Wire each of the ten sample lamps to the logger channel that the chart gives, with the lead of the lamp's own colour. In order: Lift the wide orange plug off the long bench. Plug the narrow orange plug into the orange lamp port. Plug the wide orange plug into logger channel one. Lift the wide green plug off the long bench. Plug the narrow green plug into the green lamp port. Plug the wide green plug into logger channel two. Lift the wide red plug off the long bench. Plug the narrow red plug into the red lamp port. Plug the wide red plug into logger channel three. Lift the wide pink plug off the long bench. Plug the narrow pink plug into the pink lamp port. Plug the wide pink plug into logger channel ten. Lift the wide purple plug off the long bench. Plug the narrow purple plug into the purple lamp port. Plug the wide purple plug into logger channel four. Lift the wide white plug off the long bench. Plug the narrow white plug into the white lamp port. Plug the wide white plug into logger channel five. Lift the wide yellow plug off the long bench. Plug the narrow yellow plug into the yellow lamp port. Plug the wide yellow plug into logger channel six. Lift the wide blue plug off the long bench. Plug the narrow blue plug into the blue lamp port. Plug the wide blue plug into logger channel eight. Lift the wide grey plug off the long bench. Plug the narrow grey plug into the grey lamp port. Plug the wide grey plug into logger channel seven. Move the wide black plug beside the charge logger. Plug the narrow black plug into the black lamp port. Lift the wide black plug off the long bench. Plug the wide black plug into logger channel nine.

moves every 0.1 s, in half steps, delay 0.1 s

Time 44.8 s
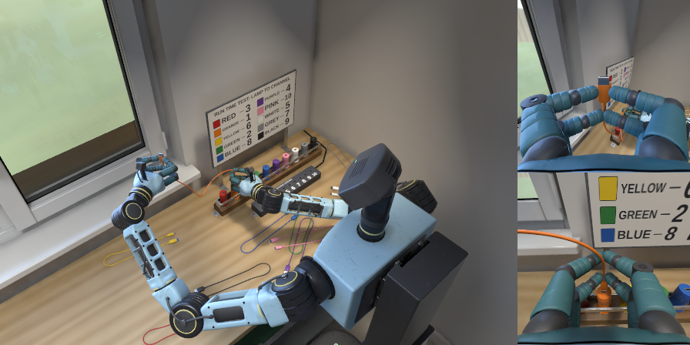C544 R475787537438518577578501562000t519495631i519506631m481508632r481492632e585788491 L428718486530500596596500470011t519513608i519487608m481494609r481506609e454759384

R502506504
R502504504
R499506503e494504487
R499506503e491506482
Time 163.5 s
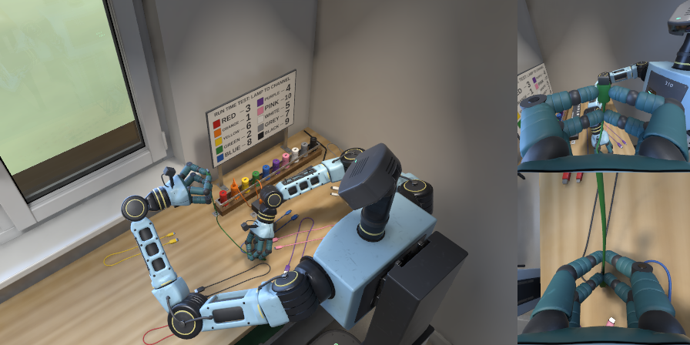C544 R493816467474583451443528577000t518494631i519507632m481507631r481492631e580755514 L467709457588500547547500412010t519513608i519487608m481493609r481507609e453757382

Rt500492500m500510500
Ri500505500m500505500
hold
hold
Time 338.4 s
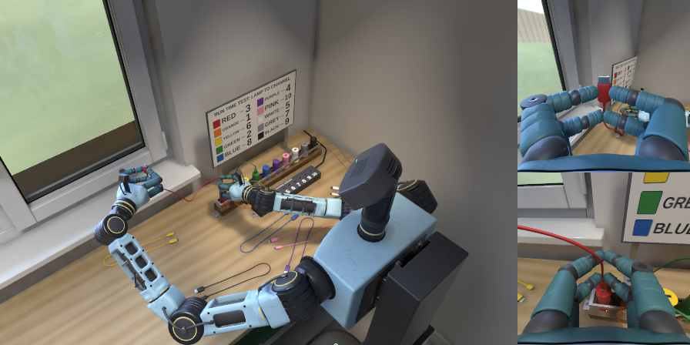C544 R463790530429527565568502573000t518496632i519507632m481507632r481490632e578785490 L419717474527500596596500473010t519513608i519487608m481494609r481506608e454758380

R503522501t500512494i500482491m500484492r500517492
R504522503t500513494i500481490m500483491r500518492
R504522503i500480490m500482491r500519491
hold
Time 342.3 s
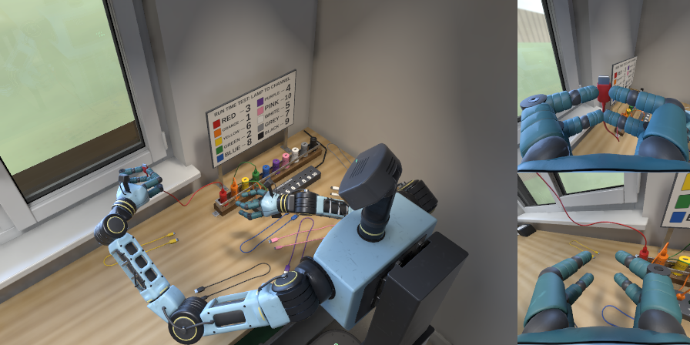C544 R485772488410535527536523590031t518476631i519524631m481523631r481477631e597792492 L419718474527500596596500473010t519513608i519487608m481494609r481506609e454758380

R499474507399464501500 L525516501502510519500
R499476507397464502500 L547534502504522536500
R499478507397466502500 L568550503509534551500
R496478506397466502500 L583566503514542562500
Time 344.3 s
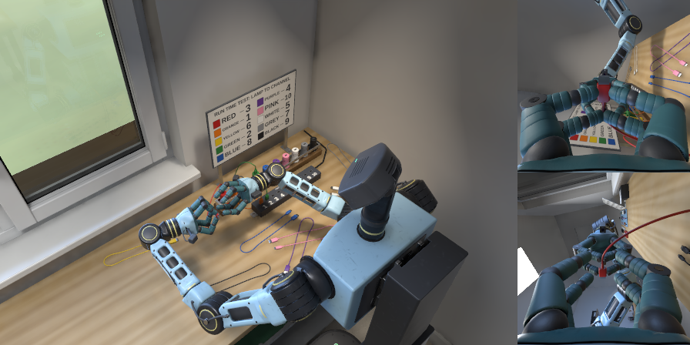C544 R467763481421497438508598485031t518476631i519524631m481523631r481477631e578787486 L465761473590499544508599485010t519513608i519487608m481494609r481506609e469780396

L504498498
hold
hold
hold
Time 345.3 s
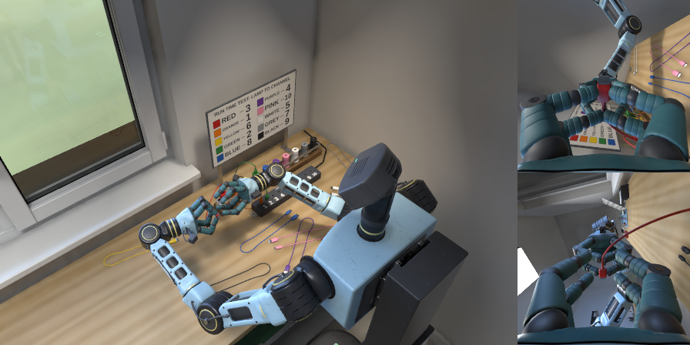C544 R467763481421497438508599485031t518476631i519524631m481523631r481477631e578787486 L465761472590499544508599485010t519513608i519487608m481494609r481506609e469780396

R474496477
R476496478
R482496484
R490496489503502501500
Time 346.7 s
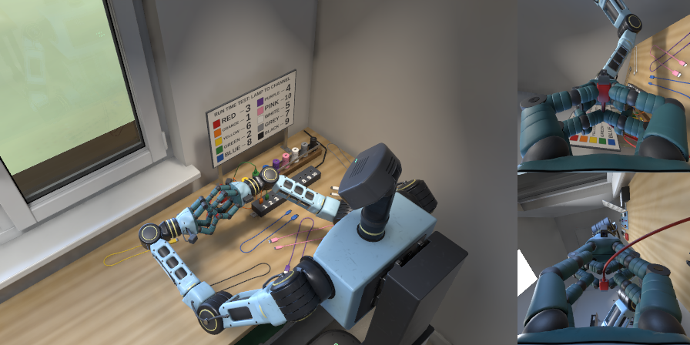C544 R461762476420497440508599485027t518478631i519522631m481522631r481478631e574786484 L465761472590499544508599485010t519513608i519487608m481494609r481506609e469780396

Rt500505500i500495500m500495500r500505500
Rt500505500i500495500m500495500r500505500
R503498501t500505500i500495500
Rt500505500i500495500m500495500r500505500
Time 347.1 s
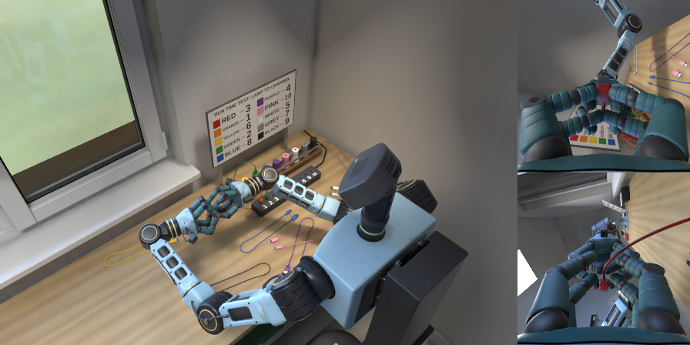C544 R461762476420497440508599485015t518485631i519516631m481516631r481484631e574786484 L465761472590499544508599485010t519513608i519487608m481494609r481506609e469780396

Rt500505500i500495500m500495500r500505500
Rt500505500i500495500
Rt500505500i500495500m500495500r500505500
Rt500505500i500495500m500495500r500505500
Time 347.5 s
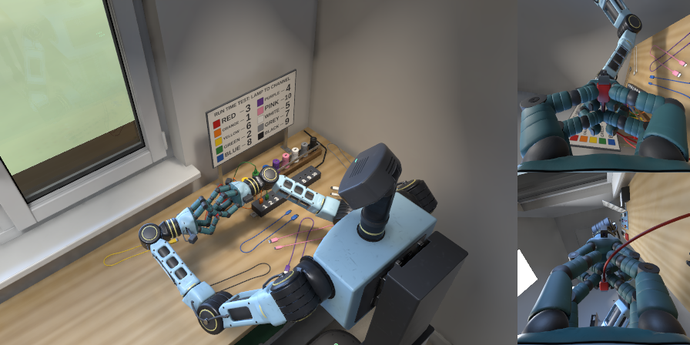C544 R461762477420497440508599485004t518490631i519511631m481511631r481489631e574786484 L465761472590499544508599485010t519513608i519487608m481494609r481506609e469780396

Rt500505500i500495500
Rt500505500i500495500m500501500r500501500
Rt500506500i500495500m500501500r500500499
Ri500494499
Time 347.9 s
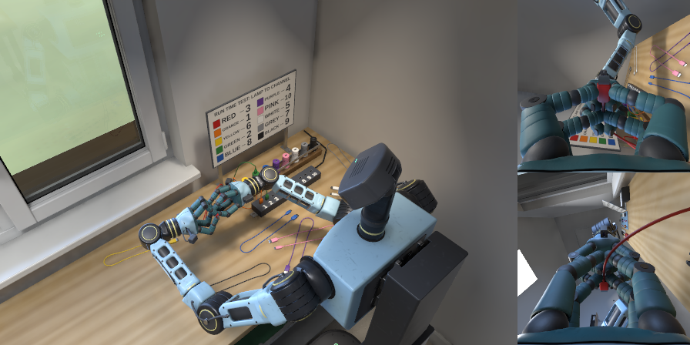C544 R461762477420497440508599485000t518495632i519508632m481510632r481491632e574786484 L465761472590499544508599485010t519513608i519487608m481494609r481506609e469780396

Ri500492499
Rt500505497i500492496m500494498r500505498
Rt500509495i500487493m500489495r500511496
Rt500513493i500481490m500483493r500516494
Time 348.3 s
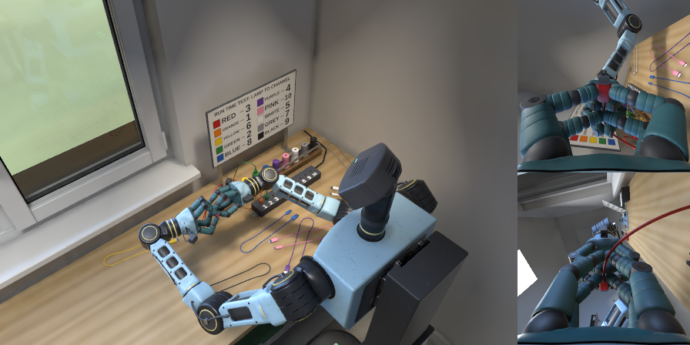C544 R461762477420497440508599485000t518496632i519508633m481510631r481491630e574786484 L465761472590499544508599485010t519513608i519487608m481494609r481506609e469780396

Rt500514493i500480490m500482492r500517493
Ri500480490
Rr500516492
hold
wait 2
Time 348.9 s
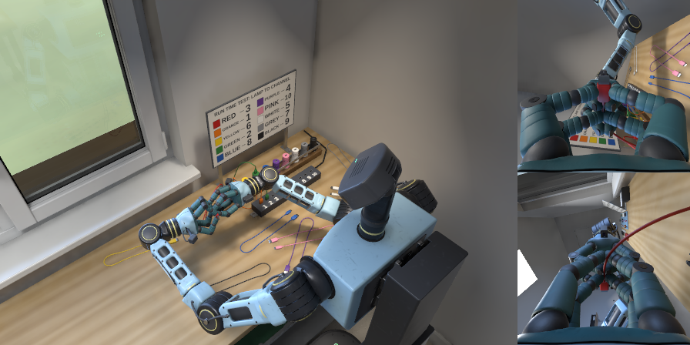C544 R461762477420497440508599485000t518497632i519508632m481509632r481493631e574786484 L465761472590499544508599485010t519513608i519487608m481494609r481506609e469780396

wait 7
Lt500499500i500502499m500501498r500499498
Lt500502500i500498500m500495499r500505499
Lt500504501i500496501m500490500r500511500
Lt500505501i500495501m500489501r500511501
hold
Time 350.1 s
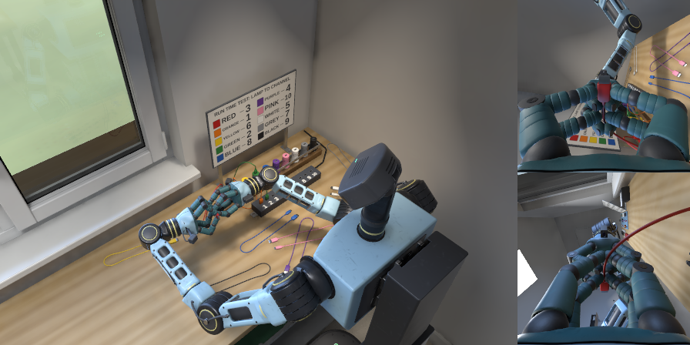C544 R461762477420497440508599485000t518497632i519508632m481509632r481493631e574786484 L465761472590499544508599485015t519516609i519485609m481488608r481512608e469780396

hold
Li500499500
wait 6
L496500495
R504500500 L484500490e487486495
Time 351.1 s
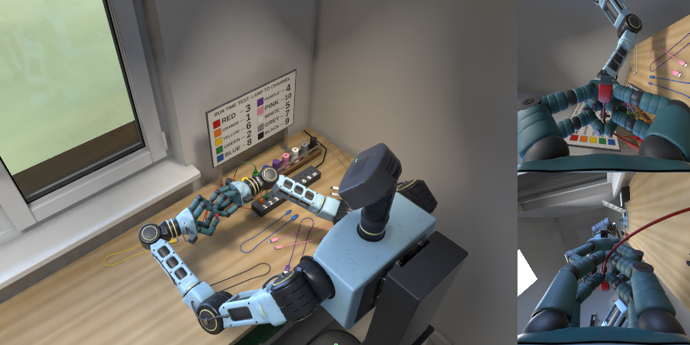C544 R461762476420497440508599485000t518497632i519508632m481509632r481493631e574786484 L465761472590499544508599485021t519519609i519482609m481482609r481518609e469780396

R503500505510500498500 L466498480e474472488
R502502514522502496500 L450498473e467462487
R499504527548504493500 L438498467e464456490
R498506538568506490500 L435500465e463452493
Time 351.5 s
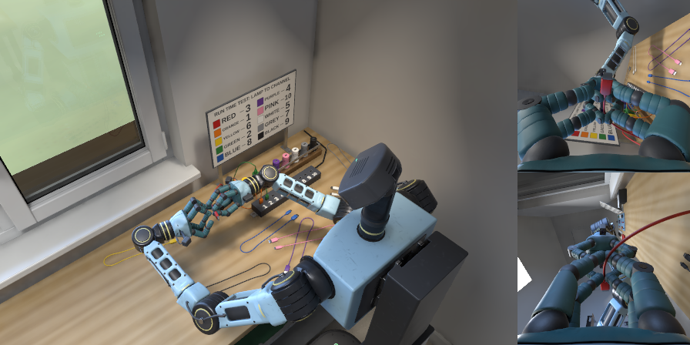C544 R461763478420502440509599491000t518497632i519508632m481509632r481493631e574785485 L459762470590499543508599485021t519519609i519482609m481482609r481518609e466777394

R497510550586506486500 L446498470e471458498
R496510553596508483500 L463498478
R496512553601508483500 L489504490499504507500
R495512551602508483500 L518512500500510518500e492484506
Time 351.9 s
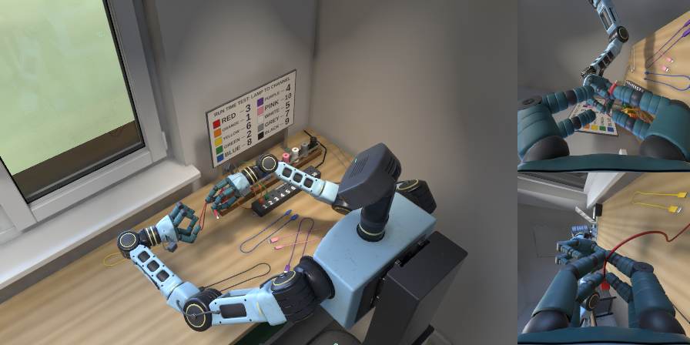C544 R459766485419533451517592535000t518497632i519508632m481509632r481493631e573778495 L451762465590499543508599485021t519519609i519482609m481482609r481518609e461771393

R494514549602508483500m500482491 L550526512500520533500e492484506
R494516547604510482500 L576538521503532549500t500499500e487476506
R493518545602510483500 L592550527507540561500e485468510
R495520545602510483500 L602556529508546569500e484464517
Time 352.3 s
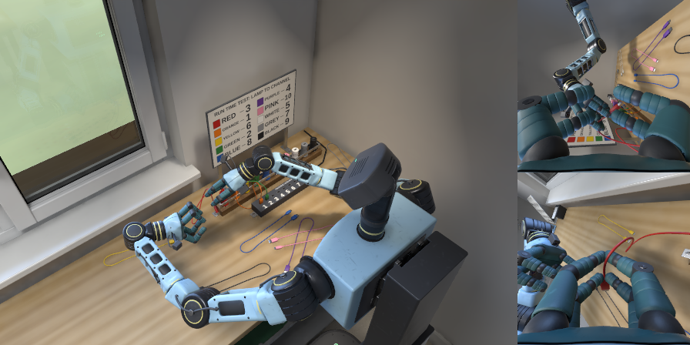C544 R458769493423561482527558577000t518497632i519508632m481509632r481493631e572767502 L458766467593515533489598487021t519518609i519482609m481482609r481518609e460768394

R505520548594512484500 L603558531512550572500e488466526
R519518555582516486500 L603558531516554572500e491466533
R550510574559522490500 L602556534520556570500e495468540
R581504592539528495500 L600554534522558569500
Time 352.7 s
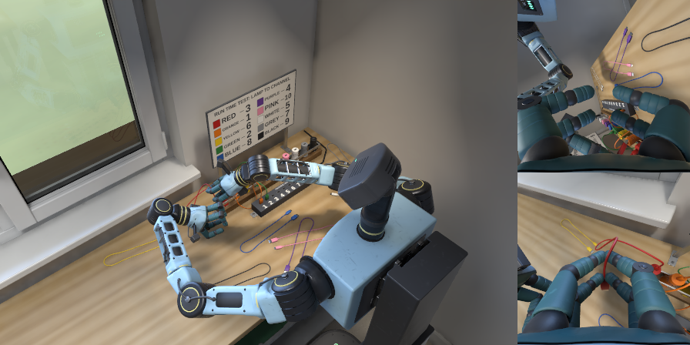C544 R459773502429568519536512592000t518497632i519508632m481509632r481493631e569760505 L473776471587548511452588502020t519518609i519482609m481482609r481518609e458763396

R608498606521534499500e579508549 L597554536524560570500
R623494614510538502500e593510551 L595552537528564569500
R629492618504540505500e600508548 L593550538530566568500
R629492618503540505500e603508540 L594548540531568565500
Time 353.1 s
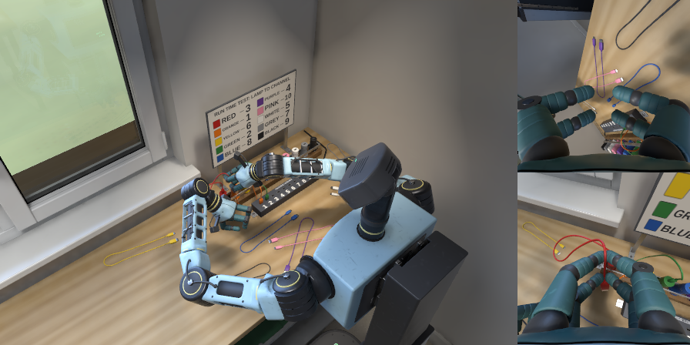C544 R475772519435564540552499585000t518497632i519508632m481509632r481493631e580761511 L488786477565576494429563532020t519518609i519482609m481482609r481518609e459760404

R626496608506538508500e606510532 L595546541532570562500
R622502595513536514500 L593544542532572562500
R614516563525532526500 L593544542533574560500
R604528533537528536500e617556485 L590546541532572558500
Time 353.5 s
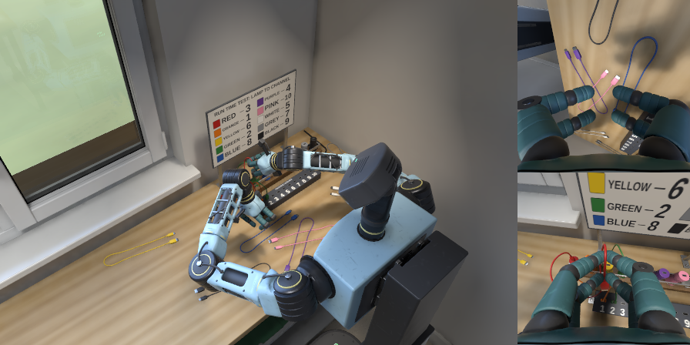C544 R495772536441558556568499573000t518497632i519508632m481509632r481493631e597763517 L502794483531594490433530568020t519518609i519482609m481482609r481518609e463759415

R590544504544522541500e609578459 L578552538528564549500
R574558487546516540500e594594438 L562562528521552539500
R551574481537510531500e572594424 L540576519514534524500
R530590484525506519500e550588419 L521584508
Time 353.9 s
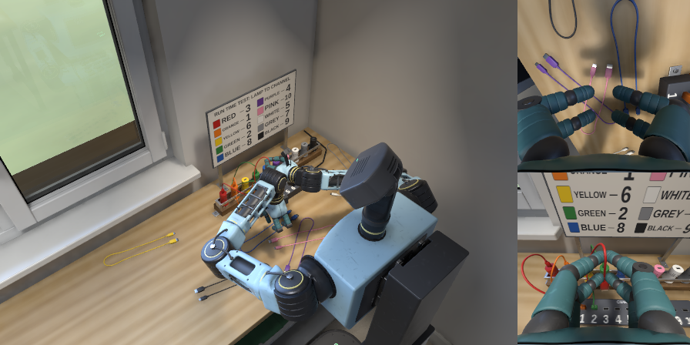C544 R509778539439531573577499564000t518497632i519508632m481509632r481493631e614773513 L513803489503600498456504590020t519518609i519482609m481482609r481518609e470758425

R515596489e529578420 L507574501
R507592492506502504500e517568423 L501556497
R505572496e508552438 L498534496
R503548496e504536456
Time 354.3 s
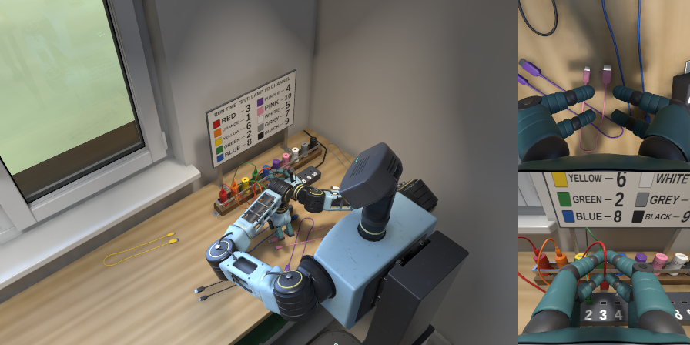C544 R511792537439522576578498563000t518497632i519508632m481509632r481493631e620785501 L515814490500600500461500592020t519518609i519482609m481482609r481518609e473761426

R503526496e501520475
hold
hold
hold
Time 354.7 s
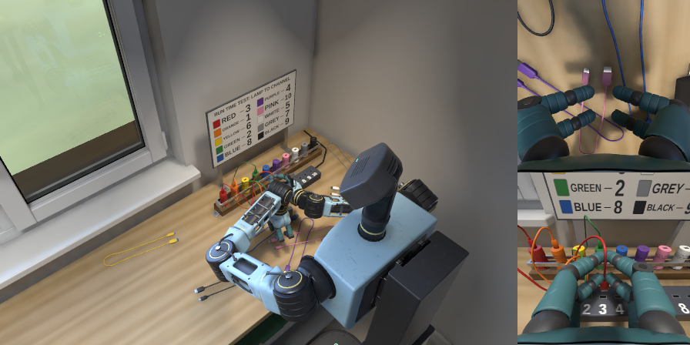C544 R511796537439521576578498563000t518497632i519508632m481509632r481493631e621790495 L515815490500600500460500592020t519518609i519482609m481482609r481518609e473762426

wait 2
R499498498
R498498496
hold
R498498496
hold
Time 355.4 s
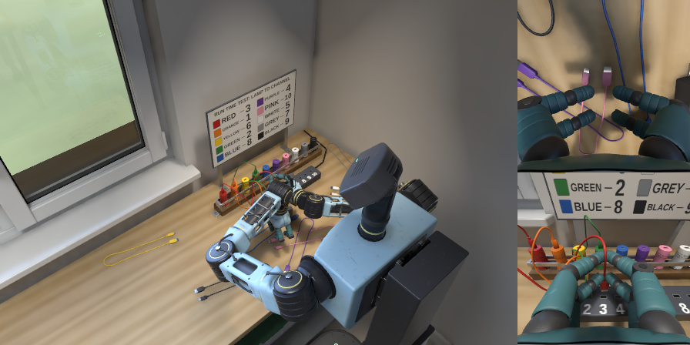C544 R511796537439521576578498563000t518497632i519508632m481509632r481493631e621790495 L515815490500600500460500592020t519518609i519482609m481482609r481518609e473762426

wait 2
R501502497498502501500
R502508495498504501500e491512482
R501516493497508499500e486520471
R500522491496508497500e484524466
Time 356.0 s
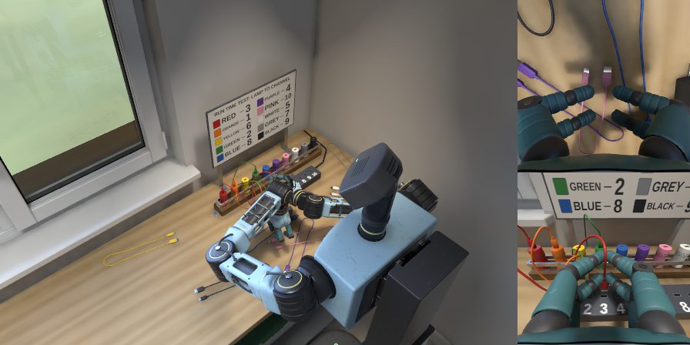C544 R511797537440522577579499562000t518497632i519508632m481509632r481493631e621791494 L515815490500600500460500592020t519518609i519482609m481482609r481518609e473762426

R499518494497508499500e485522467 L498500496
R498516496e489518472
R499510498e491514476
R498508501e494512478
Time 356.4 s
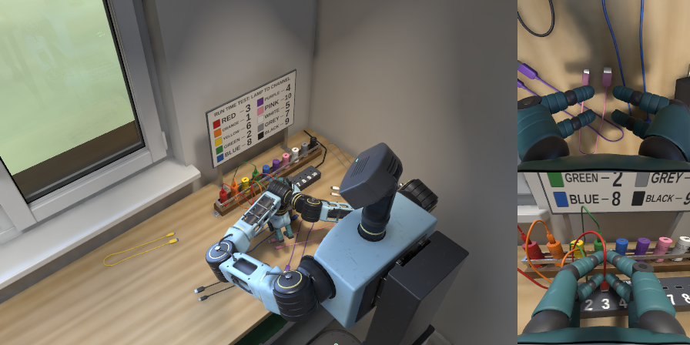C544 R511800536443523579581499559000t518497632i519508632m481509632r481493631e618794489 L514816490500600500460500592020t519518609i519482609m481482609r481518609e473762425

R498506501e494512478
R498506501e492512479
R499508503e494510478
Re492510479
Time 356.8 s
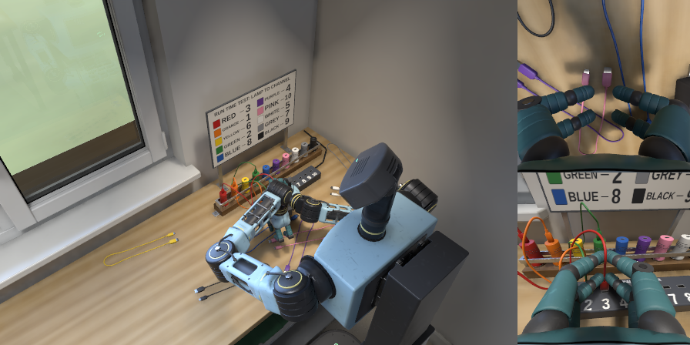C544 R511801537443523579581500558000t518497632i519508632m481509632r481493631e618796486 L514816490500600500460500592020t519518609i519482609m481482609r481518609e473762425

R498508501
R500510500e494510478
R499512498e493512477
R502514499e494512474
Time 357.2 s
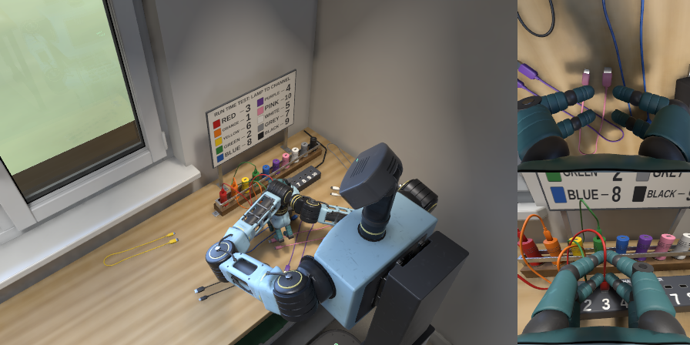C544 R510803537443523579581500559000t518497632i519508632m481509632r481493631e617797483 L514815490500600500460500592020t519518609i519482609m481482609r481518609e473762425

R502518499499500498500e495508480
R500520500
R500522500
R500524500
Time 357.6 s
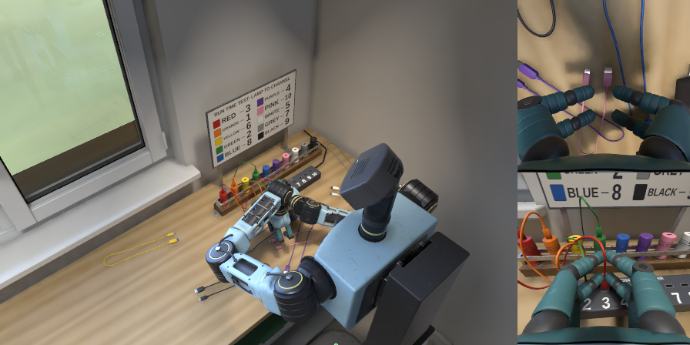C544 R510804537443523579581499559000t518497632i519508632m481509632r481493631e616799479 L514815490500600500460500592020t519518609i519482609m481482609r481518609e473762425

R500524500
R500516500
R501510497
R501504497
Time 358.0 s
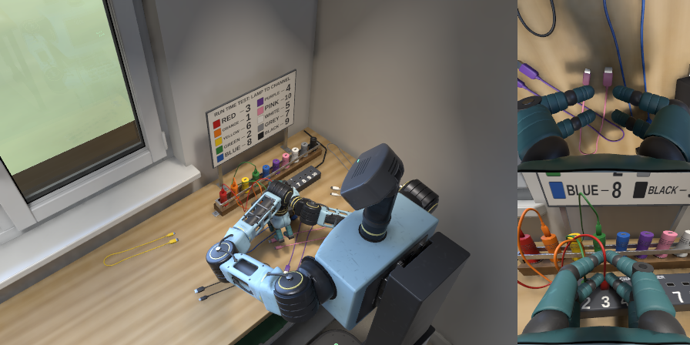C544 R510805537443523579581499559000t518497632i519508632m481509632r481493631e616799479 L515815490500600500460500592020t519518609i519482609m481482609r481518609e473762425

R501500497
R503498496
R503498496 L502498499
hold
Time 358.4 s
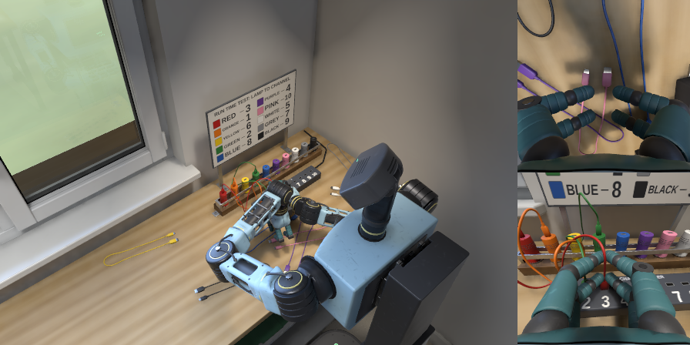C544 R510805537443524579581499559000t518497632i519508632m481509632r481493631e616799479 L514816490500600500460500592020t519518609i519482609m481482609r481518609e473762425

hold
L502508499500502500500
L501518502500504500500
L502536504500506500500
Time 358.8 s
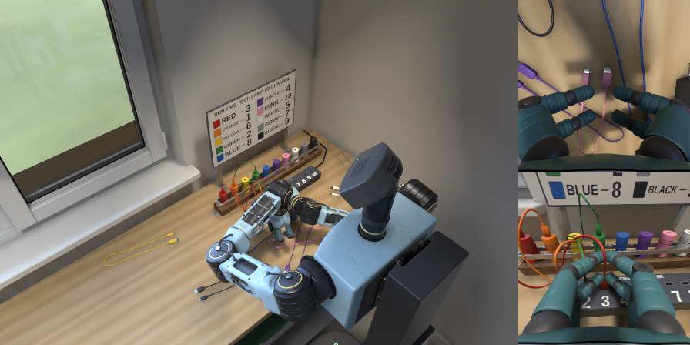C544 R511804537443524579581499559000t518497632i519508632m481509632r481493631e617799479 L515816490500600500461500592020t519518609i519482609m481482609r481518609e473762426

L503546505500508500500
L503548505
L502544504503506501500
L501538502
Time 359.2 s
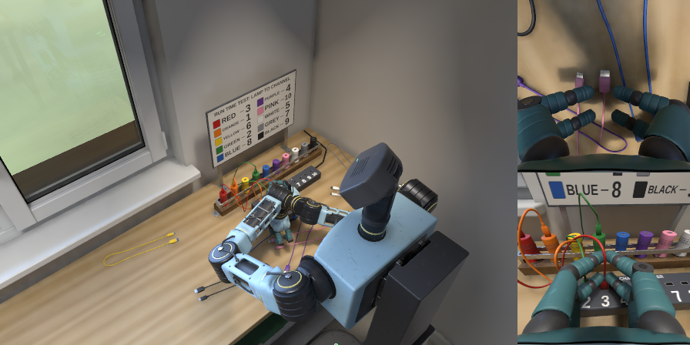C544 R511804537443524579581499559000t518497632i519508632m481509632r481493631e617799479 L515823491500600499464501593020t519518609i519482609m481482609r481518609e475764426

L502530499
L501522497500500500500
L501516497
hold
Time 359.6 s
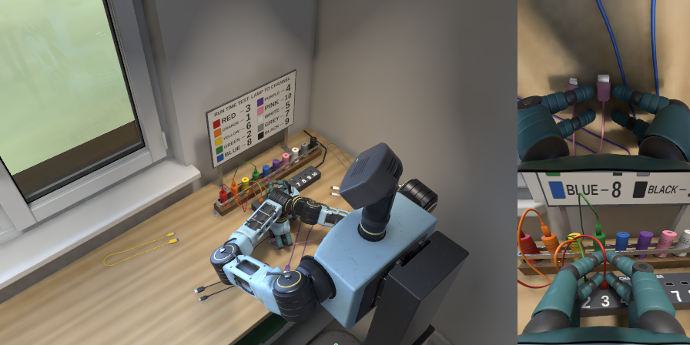C544 R511804537443524579581499559000t518497632i519508632m481509632r481493631e617799479 L515827491500600500465500594020t519517609i519482609m481482609r481518609e476766426

Lt500501500
Lt500495500i500505500m500505500r500495500
hold
L499508498
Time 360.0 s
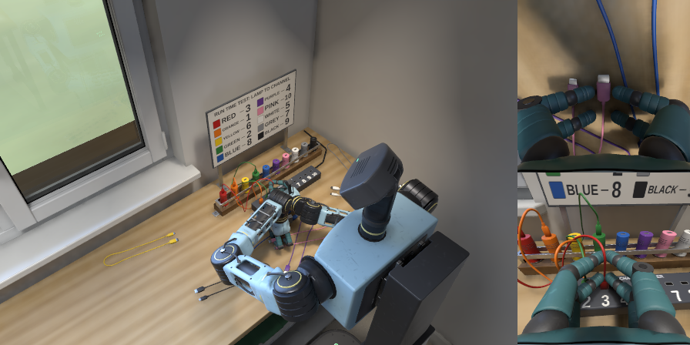C544 R511804537443524579581499559000t518497632i519508632m481509632r481493631e617799479 L515828491500600500465500594016t519516608i519484608m481484608r481516608e476766426

Li500504501m500504501r500496501
Lt500501501i500499501m500504501r500496501
Lm500504501r500496501
Lm500504501r500496501
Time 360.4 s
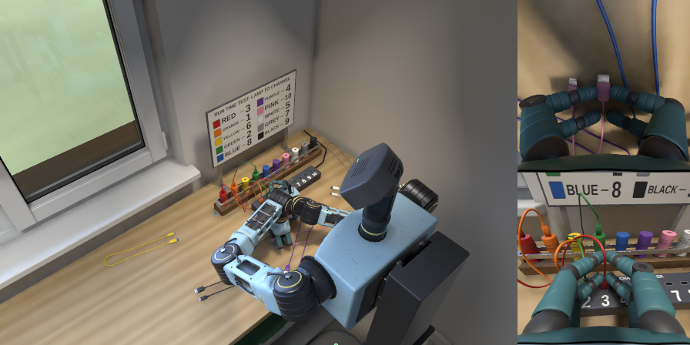C544 R511804537443524579581499559000t518497632i519508632m481509632r481493631e617799479 L515828492500600500465500594011t519513608i519486608m481489608r481511608e476766426

Lm500504501r500496501
Lm500504501r500496501
Lm500504501r500496501
Lm500504501r500496501
Lm500505500r500495500
Lm500501500r500499500
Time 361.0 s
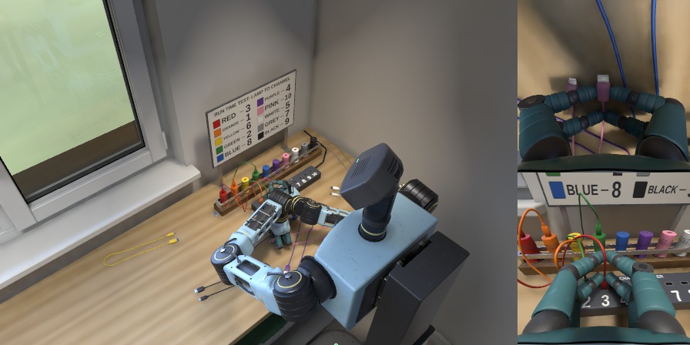C544 R511804537443524579581499559000t518497632i519508632m481509632r481493631e616799479 L515827492500600500465500594013t519514609i519485609m481493609r481507609e476766426

Lt500498499i500503499m500503498r500497498
Lt500497499i500505498m500504497r500496497
Lt500497499
L500504496t500498499
L500498496
L500486496
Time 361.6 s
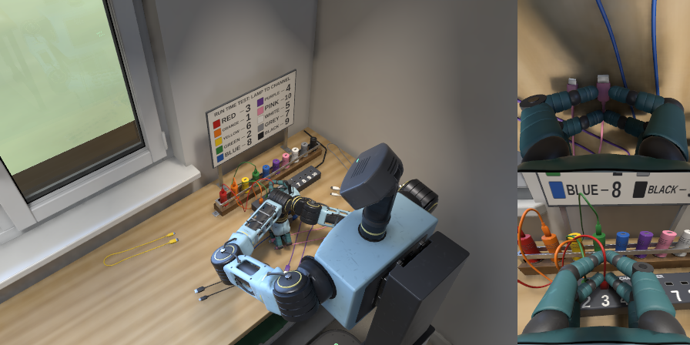C544 R511804537443524579581499559000t518497632i519508632m481509632r481493631e616799479 L515828492500600500465500594010t519513608i519486608m481493609r481506609e476766426

L499472498
L499462498
L500464500
L501474497
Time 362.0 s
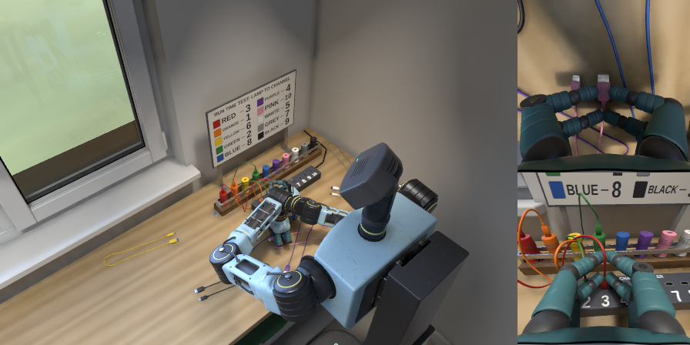C544 R511804537443524579581499559000t518497632i519508632m481509632r481493631e617799479 L515824491500600500465500594010t519513608i519486609m481493609r481506609e475765426

hold
L501494497
hold
hold
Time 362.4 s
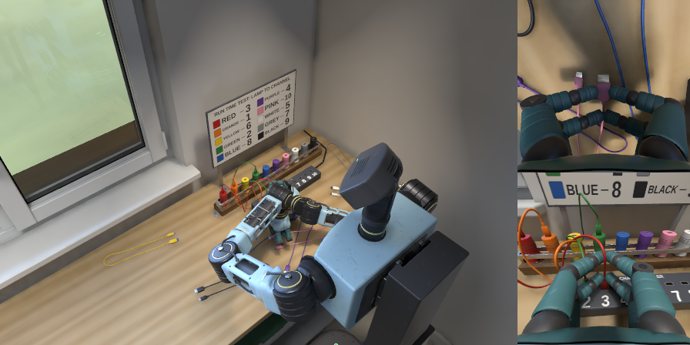C544 R511804537443524579581499559000t518497632i519508632m481509632r481493631e617799479 L515821491500600500465500594010t519513608i519486609m481493609r481506609e475764426

hold
Rt500511494i500482491m500484492r500514493
Rt500502497i500492495m500493496r500506497
Rt500492499i500503498m500502499r500496500
Rt500488499i500508499m500506499r500492500
Rt500490500r500491500
Rm500506500
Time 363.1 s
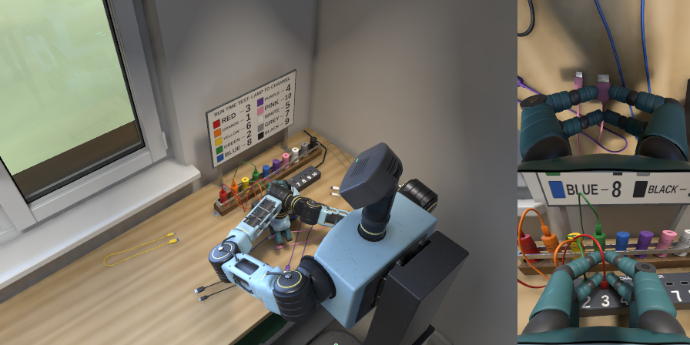C544 R511805537443524579581499559002t518491631i519509631m481511631r481490631e617799479 L515821491500600500465500594010t519513608i519486609m481493609r481506609e475764426

Rm500502500r500497500
Ri500501500
Rr500501500
L501496497500496500500
L501494497500490500500
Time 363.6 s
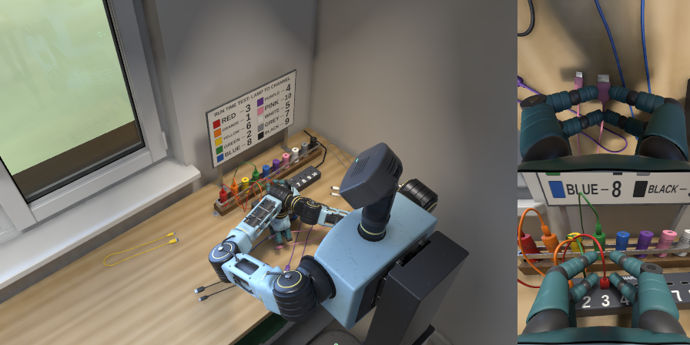C544 R511805537443524579581499559014t518485631i519515631m481516631r481484631e617799479 L515821491500600500465500594010t519513608i519486609m481493609r481506609e475764426

L502492495498482501500
L502490495496474502500
L504486494495464503500
R503498496 L506482493491452504500
